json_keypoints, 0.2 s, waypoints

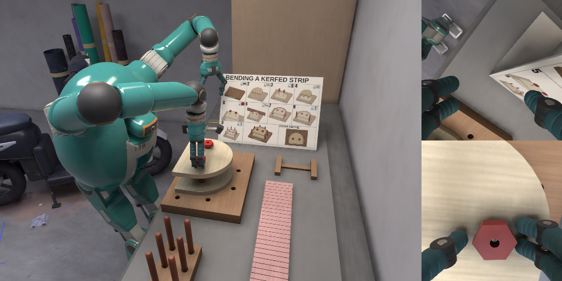R 413 -65 157, 1 0 -100, 32 -95 0, 44, tips 0 -32 145, 12 30 146, -12 30 146. L 299 291 226, 0 1 -100, 69 72 0, 62, tips 0 40 146, 12 -39 147, -12 -39 147. Base. Camera 815 -774 739, -38 76 -53, 91 42 -6
{"right": {"points": [412.8, -64.7, 277.4, 403.1, -34.0, 157.4, 423.8, -95.0, 157.4], "thumb": [0.0, -31.5, 145.5], "index": [11.5, 30.0, 146.3], "middle": [-11.5, 30.0, 146.4]}, "left": {"points": [299.6, 290.4, 345.7, 327.8, 320.8, 225.9, 271.0, 261.7, 225.5], "thumb": [0.0, 40.2, 145.7], "index": [11.5, -38.7, 146.7], "middle": [-11.5, -39.1, 146.9]}, "base": [0.0, 0.0, 0.000]}

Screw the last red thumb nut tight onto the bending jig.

{"right": {"points": [412.6, -65.9, 277.4, 390.6, -42.4, 157.4, 435.6, -88.5, 157.4], "index": [11.5, 29.4, 146.2], "middle": [-11.5, 29.5, 146.3]}, "left": {"points": [299.8, 290.4, 345.5, 328.0, 320.7, 225.7, 271.2, 261.7, 225.4], "thumb": [0.0, 39.9, 145.7], "index": [11.5, -39.1, 146.7], "middle": [-11.5, -38.8, 146.9]}}
